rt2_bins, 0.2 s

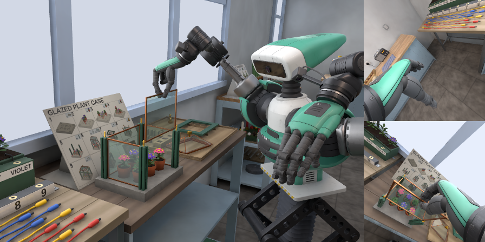R 490 -70 339, 5 -4 -100, 81 -58 6, 0, tips 14 40 124, 23 54 125, 5 53 125, -10 43 56, -22 42 51. L 299 484 302, 0 1 -100, -91 -42 0, 96, tips 15 12 123, 21 -106 124, 4 -106 125, -13 -107 122, -28 -104 102. Base. Camera 648 1028 550, -20 -94 -26, -98 19 5

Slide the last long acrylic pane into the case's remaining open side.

0 128 128 127 128 128 128 255 128 128 128 128 128 128 128 128 128 128 128 128 128 128 128 128 128 128 128 128 128 0 128 128 128 128 128 128 128 128 128 128 128 128 128 128 128 128 128 128
